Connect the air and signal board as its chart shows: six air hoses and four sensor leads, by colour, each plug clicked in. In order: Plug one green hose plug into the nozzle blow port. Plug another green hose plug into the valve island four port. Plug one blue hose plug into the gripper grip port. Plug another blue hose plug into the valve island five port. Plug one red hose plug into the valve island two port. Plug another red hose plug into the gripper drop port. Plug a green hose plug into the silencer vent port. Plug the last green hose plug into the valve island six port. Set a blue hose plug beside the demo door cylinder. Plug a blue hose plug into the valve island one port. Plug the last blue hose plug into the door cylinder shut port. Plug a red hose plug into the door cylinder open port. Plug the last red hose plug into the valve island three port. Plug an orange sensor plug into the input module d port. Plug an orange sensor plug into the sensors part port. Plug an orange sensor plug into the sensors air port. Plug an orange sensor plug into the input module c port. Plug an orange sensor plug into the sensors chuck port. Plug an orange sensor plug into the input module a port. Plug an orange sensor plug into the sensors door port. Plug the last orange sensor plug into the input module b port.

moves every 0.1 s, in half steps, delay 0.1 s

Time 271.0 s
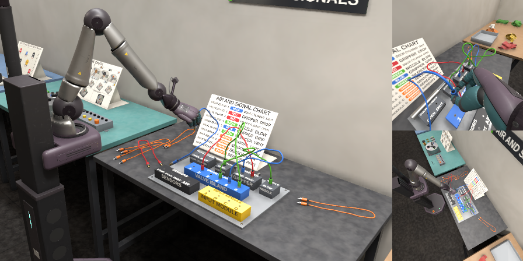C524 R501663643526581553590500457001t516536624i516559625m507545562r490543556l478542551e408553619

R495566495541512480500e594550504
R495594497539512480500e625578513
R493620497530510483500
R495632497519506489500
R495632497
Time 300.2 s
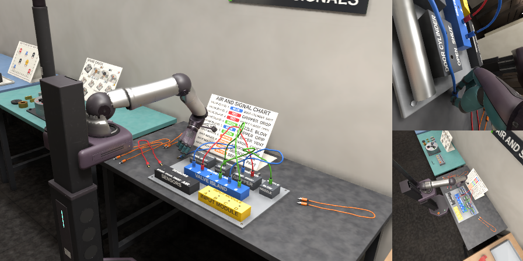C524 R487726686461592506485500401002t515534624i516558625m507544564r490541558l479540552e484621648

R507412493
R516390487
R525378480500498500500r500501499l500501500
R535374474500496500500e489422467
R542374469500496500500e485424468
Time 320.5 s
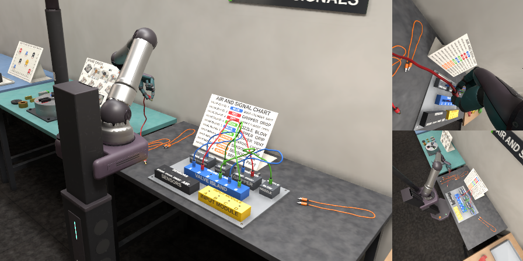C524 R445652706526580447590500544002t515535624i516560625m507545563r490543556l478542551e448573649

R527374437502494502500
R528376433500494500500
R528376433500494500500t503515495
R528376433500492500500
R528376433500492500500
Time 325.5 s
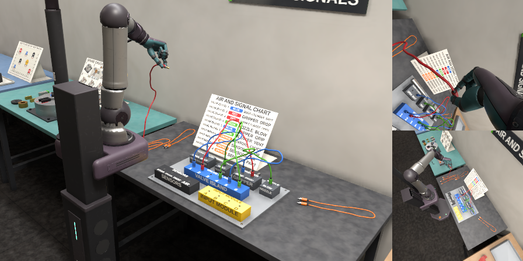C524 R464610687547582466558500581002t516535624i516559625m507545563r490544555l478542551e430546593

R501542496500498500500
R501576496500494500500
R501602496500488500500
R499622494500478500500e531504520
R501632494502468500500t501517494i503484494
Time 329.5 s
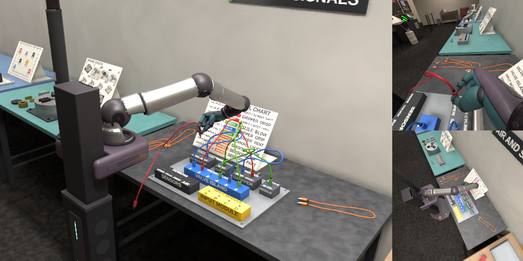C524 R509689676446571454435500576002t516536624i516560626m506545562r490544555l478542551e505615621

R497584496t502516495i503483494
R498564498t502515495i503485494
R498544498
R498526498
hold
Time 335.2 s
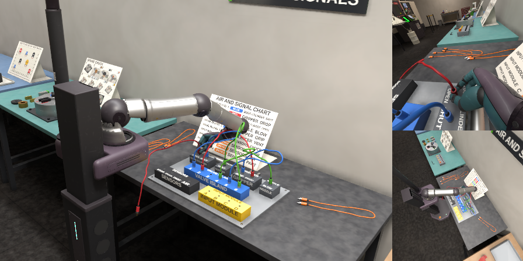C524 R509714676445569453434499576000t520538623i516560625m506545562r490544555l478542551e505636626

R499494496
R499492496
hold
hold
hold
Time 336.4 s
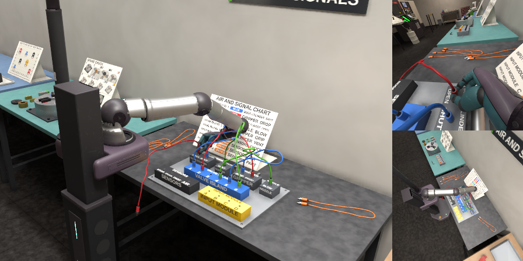C524 R509714675445569453435500576000t518537623i515560626m506545562r490544555l478542551e505635626

hold
Rt502523490i504475489
Rt500507498i501492498
Rt500499500i499501500
Rt499497500i496503500
Rt500494499i499505499r500500501
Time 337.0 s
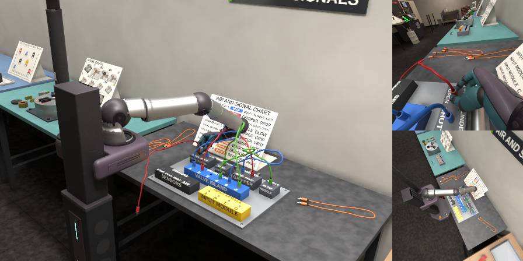C524 R509714675445569453435500576003t518535624i516562626m506545562r490544555l478542551e505635626

Rt498492500i499506499m500500502r500499502l500499501
Ri500503500m500499507r500498503l501498505
Rt498497501m500497507r500499505l500498504
R502496500i500499500m500499507r500497505l501498504
R509480505t499500500m500501504r500497504l500499505
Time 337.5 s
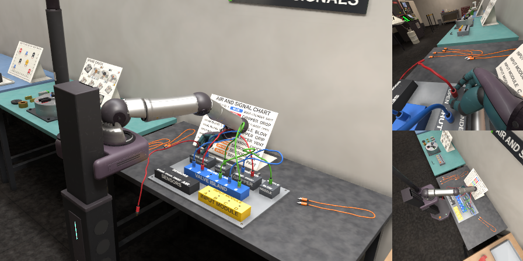C524 R509714676445569453435500576013t516527624i515568626m506543569r490542560l478539555e505635626

R516458512t499500500m500501504r500498503
R523428519i500499500r500500502
R523402521m500500502r500500502
R517380516r500501502
R507370509
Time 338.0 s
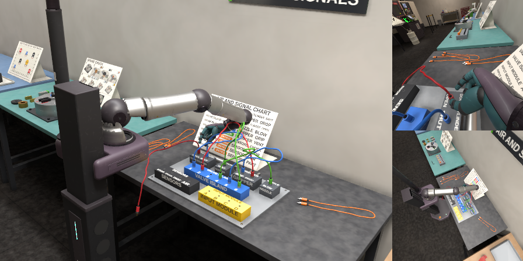C524 R513701679445569453435500576013t515527624i515567626m506543574r490539565l478539559e504632628

R500364502497502496500l501500500
R492372499495506493500
R476406502490514485500
R460446504485522480500
R448476506480528477500
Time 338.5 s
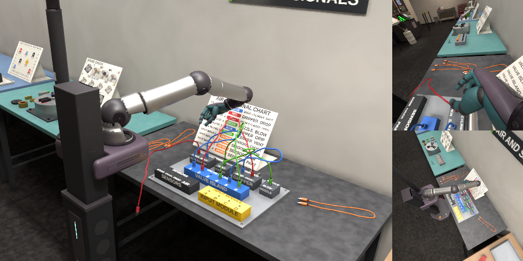C524 R512677680447571453438506578013t515527624i515567626m506543574r490540566l479539559e503612624

R444492506476532477500
R443496509475534480500
R443500509475536482500
R442500507477536483500
R444500506478536487500
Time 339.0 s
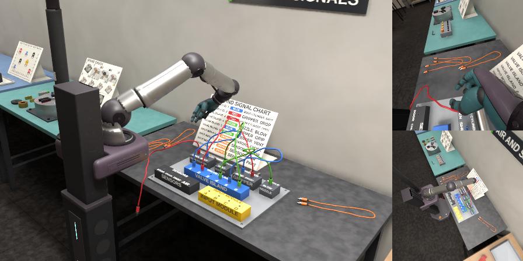C524 R500675682447570453461529587013t515527624i515567626m506543574r490540566l479539559e497593620

R448498504480536489500
R452498505483534493500
R460498504485530494500
R468500503489526496500
R476498502491520497500
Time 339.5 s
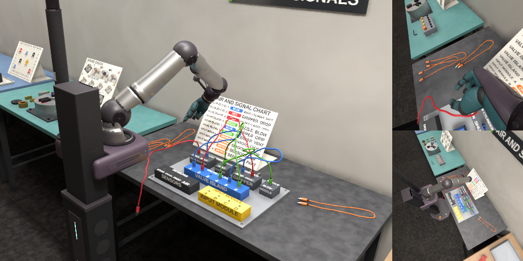C524 R490675684440567457485543589013t515527624i515567626m506543574r490540566l479539559e490582619

R482498501495514497500
R490498500498508498500
hold
hold
hold
hold
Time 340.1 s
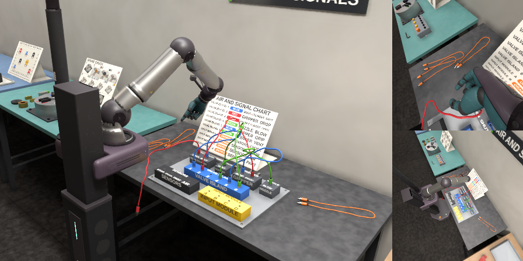C524 R487675684438567460493546588013t515527624i515567626m506543574r490540566l479539559e487578618

hold
R499500496
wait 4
B495496500
B487489500
B478482501
B470475501
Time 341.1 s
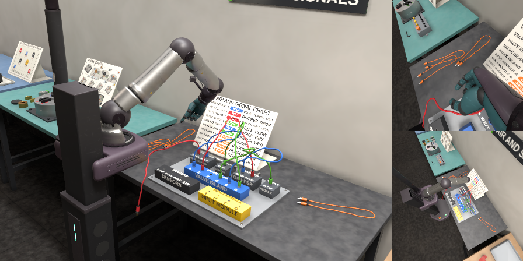C524 R487676680438567460493546588013t515527624i515567626m506543574r490540566l479539559e487578615

B462470501
B457465501
B453462501
B450460502
B449459502
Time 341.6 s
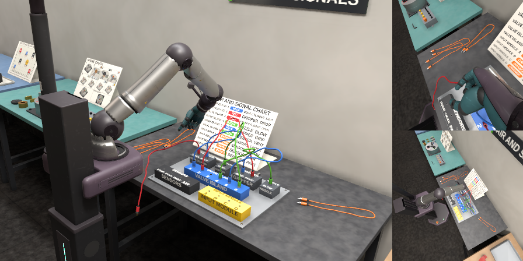C524 R485675651438567460492546588013t515527624i515567626m506543574r490540566l479539559e485578589

B449458502
B451460501
B454463501
B458466501
B464471501
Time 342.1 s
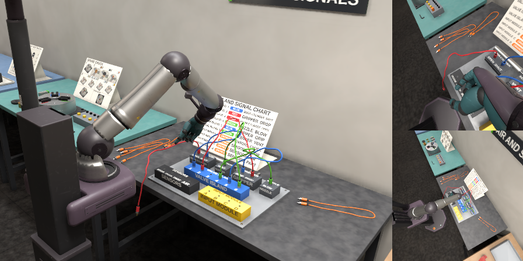C524 R482675617438567459492546588013t515527624i515567626m506543574r490540566l479539559e483578554

B471477501
B479483501
B488490501
hold
hold
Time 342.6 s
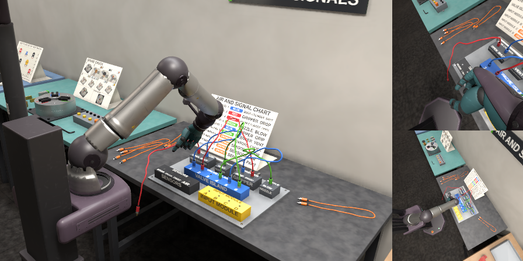C524 R481675601438567459492546588013t515527624i515567626m506543574r490540566l479539559e482578536

hold
hold
hold
R491498497498506498500
R484500500496514499500
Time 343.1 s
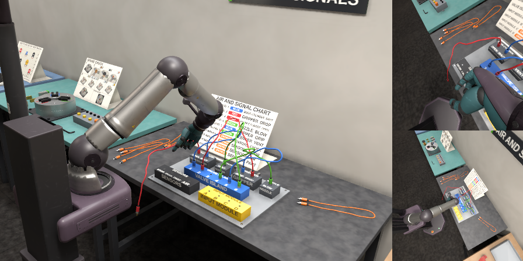C524 R481675602438567459492546588013t515527624i515567626m506543574r490540566l479539559e482578536

R472498500493526497500
R464498501491536495500
R456498501491542495500
R454498501493544495500
R453498499495546493500
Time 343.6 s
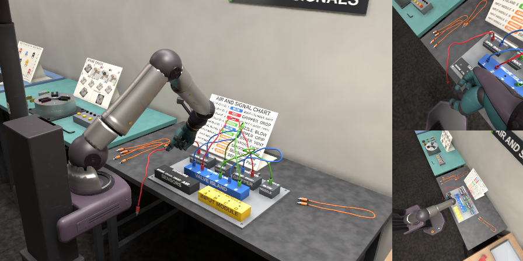C524 R474675603432567470512551585013t515527624i515567626m506543574r490540566l479539559e477572535

R455498499495548493500
R457498498497548492500
R457498498497548490500
R459498496498546490500
R459496496498546488500
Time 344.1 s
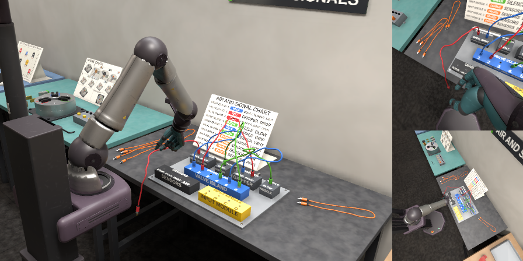C524 R465675604429570492543552574013t515527624i515567626m506543574r490540566l479539559e466563531

R459496496500546488500
R459496498500546486500
R459500498500546484500
R459506498500546484500
R459514498500544484500
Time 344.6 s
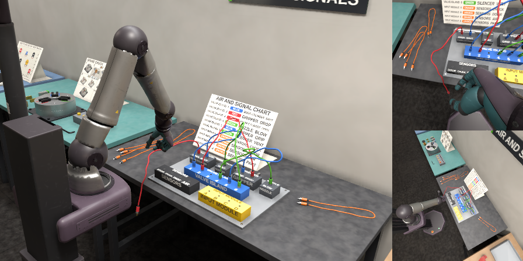C524 R457676605437577514570547554013t515527624i515567626m506543574r490540566l479539559e452555530

R461524498497544482500
R465532497498540484500
R467536499498534484500
R471540498498532486500
R471544498498530484500
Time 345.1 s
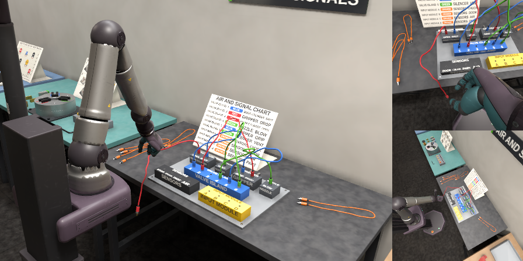C524 R450682606453583529587539530013t515527624i515567626m506543574r490540566l479539559e435553538

R471546498498530484500
R471550498496532484500
R470556501495534483500
R468562503495536481500
R466566503493538479500e267632548
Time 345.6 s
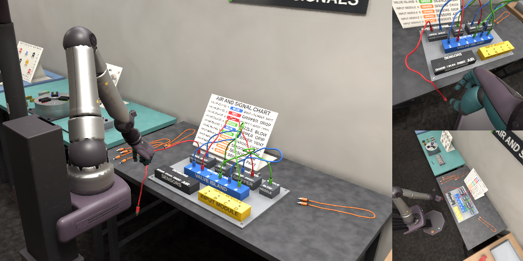C524 R444693607470588536595530507013t515527624i515567626m506543574r490540566l479539559e409560553

R466568503492540477500e252670522
R466574505492540477500e260704494
R466582505492540477500e296724473
R469596507490540477500
R474612504489540479500
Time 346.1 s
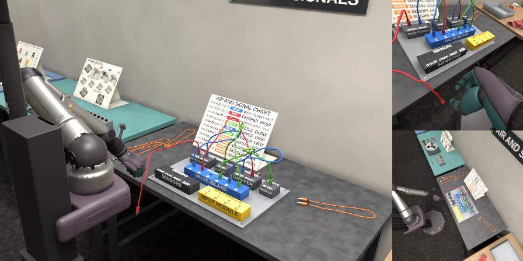C524 R438710608495594535596514477013t515527624i515567626m506543574r490540566l479539559e362595559

R482626503487536482500
R488632500490530485500
R496630499493520491500
R497620496495510495500
R501604496498504498500
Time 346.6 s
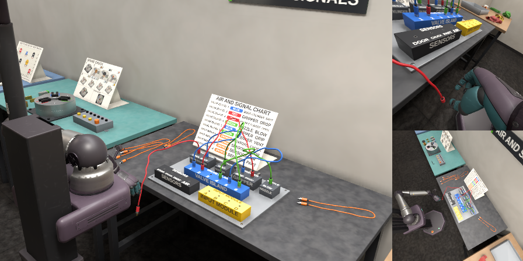C524 R435736609513595527590501456013t515527624i515567626m506543574r490540566l479539559e348636555

R502586498e515574504
R502564498
R500544498
R500524498
hold
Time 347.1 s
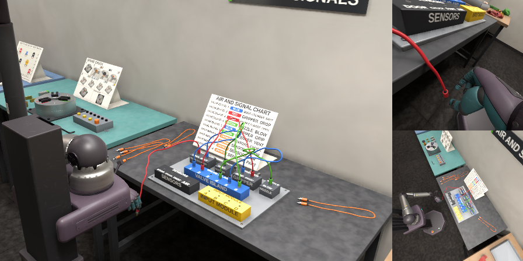C524 R435752608514595526589500455013t515527624i515567626m506543574r490540566l479539559e350651556

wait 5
R502498500
hold
hold
hold
R505508505502500498500
R508516511501500496500
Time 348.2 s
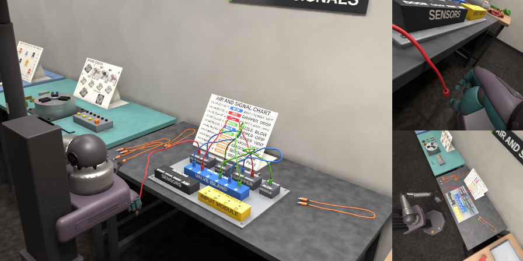C524 R435753609513596526589500455013t515527624i515567626m506543574r490540566l479539559e351652556

R510520515
R509518517502500498500
R509514517
R508508515
R507504509
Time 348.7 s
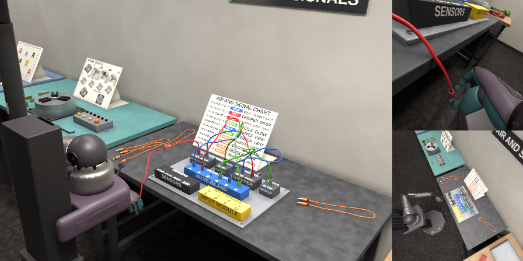C524 R437756612515595527589498455013t515527624i515567626m506543574r490540566l479539559e353657557

R505502505
hold
hold
hold
Rt500505500i500495500
hold
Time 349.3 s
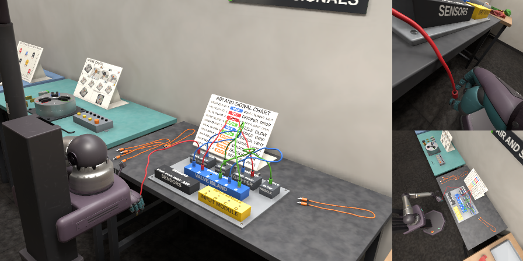C524 R438757613515595527589498455013t515527624i515567626m506543574r490540566l479539559e354657558

Rt500505500i500494500
Rt500504500i501494500
Rt500504500i501494500
Rt500502499i500496499
Rt501509497i501491496m500500498r500500498l500501499
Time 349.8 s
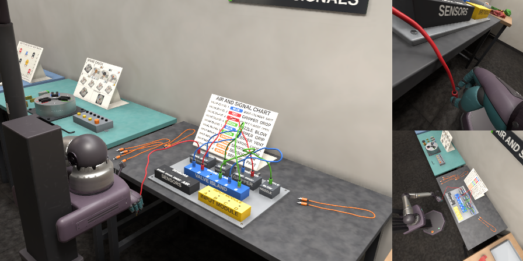C524 R438757613515595527589498455004t515533625i516560626m506543574r490540566l479539559e354657558

Rt501515495i502485494m500500497r500500497l500500497
Rt502518494i503484494m500500497r500500497l501500497
Rm500500497r500500497l501500497
Rm500500497r500500497
Rm500500497r500500497l500500498
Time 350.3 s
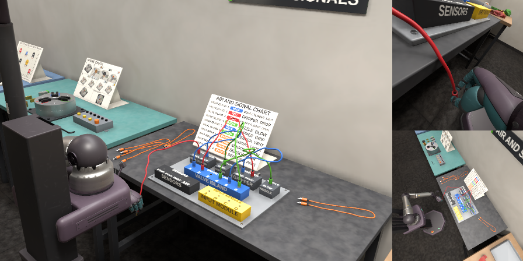C524 R438757613515595527589498455002t515534624i516558625m506544571r490540562l479539556e354657558

Ri502484494m500500497r500500497l500500498
hold
R500496498t502519493i503481492m500500497r500501498l500501498
R500480498t502522491i504478490m500500497
R500456498t502523491m500500497r499501498
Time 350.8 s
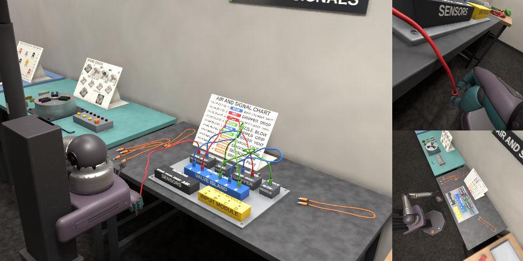C524 R438757613515595527589498455002t515534624i516558625m506544566r491540559l479540553e354657558

R504424499t503523491i504477490m500501498l500501499
R506398499r499501499
R514380500500498500500e484416500
R523370503500496500500e488406502
R537370502500494500500t505523491r500502499l500501499e497408509
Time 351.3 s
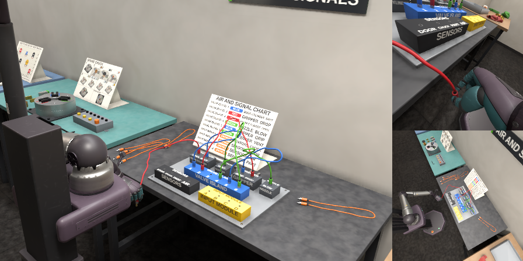C524 R439741614515595527589499455002t514535624i516558625m506545563r490542557l478541552e351645559

R547370505500492500500e506404511
R557374505500490500500
R564378506500488500500
R570380506500486500500
R570380508500486500500
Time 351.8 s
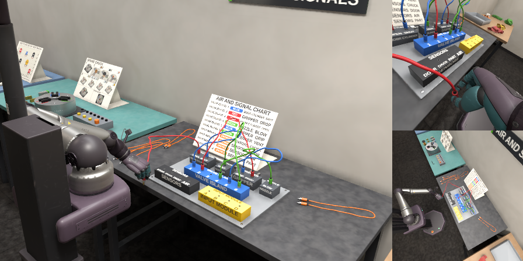C524 R448714615513595528592499461002t514535624i516558625m506545563r490543556l478542551e353624562

R572380507500486500500
R574384509502486500500
R586398509502482500500
R601418511502480500500
R617448512500476500500
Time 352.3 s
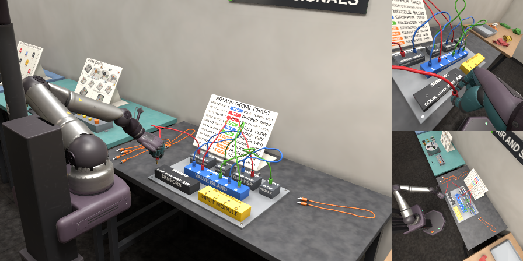C524 R464690617509595530596500472002t514535624i516558625m506545563r490543556l478542551e364602566

R628472517500474500500
R634490518500472500500t506523491i504478490
R638496517502472500500
R638498517504474499500
R636496518506478499500
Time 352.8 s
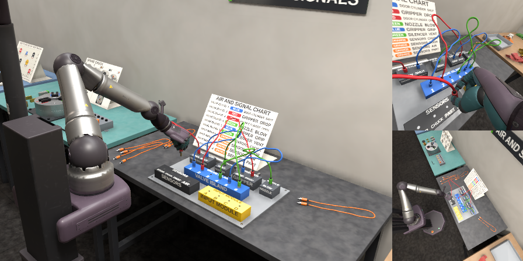C524 R490684621503595530600500490002t515535624i519558625m506545563r490543556l478542551e396584574

R632494516510490498500
R620494514516504500500
R588498509522520499500
R555500504526530498500t507523491i501477489
R524502498526536496500
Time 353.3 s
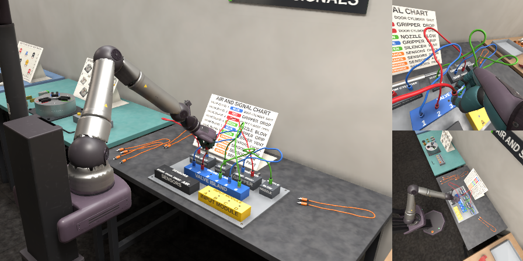C524 R516683625502593537600500495002t515535624i520558625m506545563r490543556l478542551e426579575

R510500497525540494500i502478490
R499502496525540494500
R497502496525540492500
R495502495525540492500
R495506495525540490500t502520492i501481492m500500499
